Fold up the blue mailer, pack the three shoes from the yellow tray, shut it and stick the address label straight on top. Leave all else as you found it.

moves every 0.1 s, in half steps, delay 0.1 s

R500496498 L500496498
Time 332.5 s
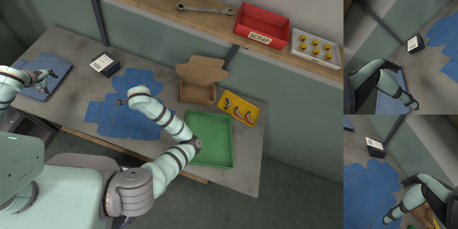C564 R490672346500600500508500600081t513490603i518589604m503590605e544667291 L390678359500600500492500400080t513510603i518411604m503410605e340680304

R498504498e520476503 L500504498e476484506
R498518498e548442505 L500520498e441460514
R500536498e555436506 L500536498e425452519
R502546500e542452505 L498546500e433458519
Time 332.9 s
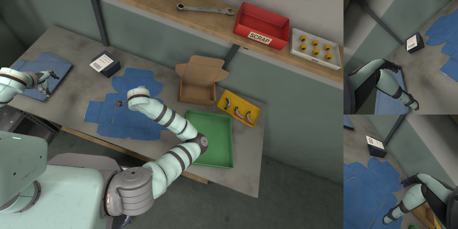C564 R490679346501600500508500600081t513490603i518589604m503590605e552658292 L390684359499600500492500400080t513510603i518411604m503410605e329674306

R502548500e530468506 L498550500e447464518
R500544498e521480509 L500544498e459468517
R500534496e515486511 L500532496e469470518
R500516496e511484509 L500516496e475466520
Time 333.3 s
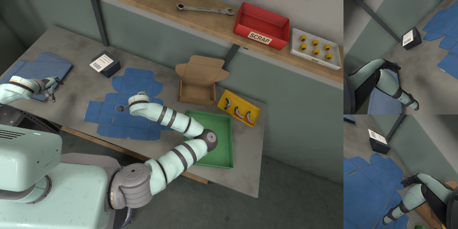C564 R490689346500600500508500600081t513490603i518589604m503590605e557653294 L390694359500600500492500400080t513510603i518411604m503410605e320667310

R500500496e506480506 L500500496e485466511
L500492496e494480502
hold
hold
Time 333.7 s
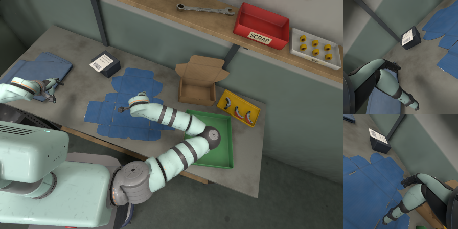C564 R490688346500600500508500600081t513490603i518589604m503590605e558650294 L390694359500600500492500400080t513510603i518411604m503410605e318662311

hold
B498499499
B489496496
B476491491
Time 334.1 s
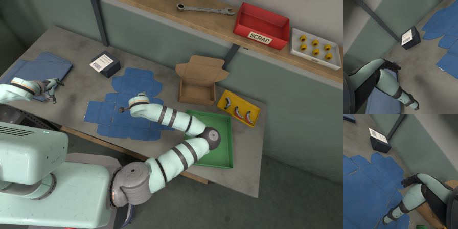C564 R491689345500600499509501600081t513490603i518589604m503590605e559650292 L391694358500600499492499400080t513510603i518411604m503410605e319662310

B463486486
R507492481 B453482482
B447480480
B447481479
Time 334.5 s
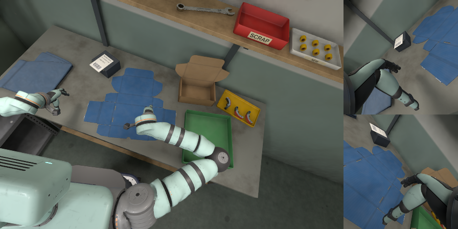C564 R504688316500600500514500599081t513490603i518589604m503590605e567649265 L404693335500600500486500401080t513510603i518411604m503410605e327662296

B451482481
B459485484
B470489489
B485494494
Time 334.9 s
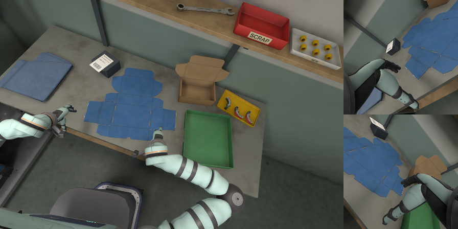C564 R511688296500600500519500598081t513490603i518589604m503590605e572650240 L413693320500600500482500402080t513510603i518411604m503410605e336663282

hold
hold
hold
hold
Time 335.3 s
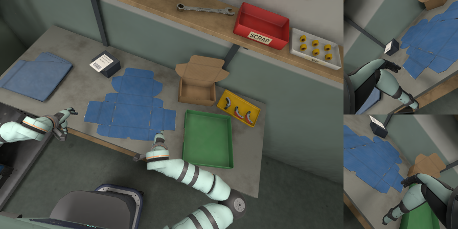C564 R511689298500600499519501598081t513490603i518589604m503590605e573650239 L412694322500600499482499402080t513510603i518411604m503410605e336663282

hold
hold
hold
hold
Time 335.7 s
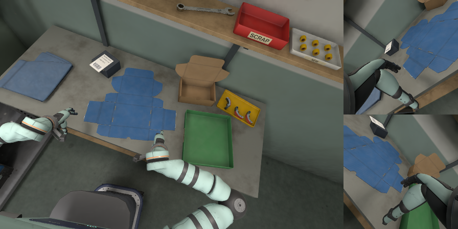C564 R511688297500600500519500598081t513490603i518589604m503590605e573650239 L413694321500600500481500402080t513510603i518411604m503410605e336662282

hold
R500498506 L502498504
R509504537498496500500 L518500531498496500500
R519510575496494500500 L537504564496492500500
